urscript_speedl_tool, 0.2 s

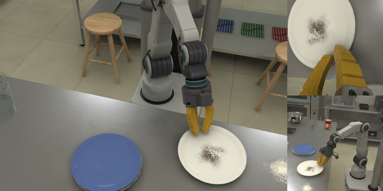R 177 730 606, 12 89 -44, -96 23 19, 12. Camera 755, 0 69 72, 100 0 0

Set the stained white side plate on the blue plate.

speedl(in_tool([0.017, -0.010, -0.027, 0.32, 0.59, -0.02]), a=5)
rq_move(249)
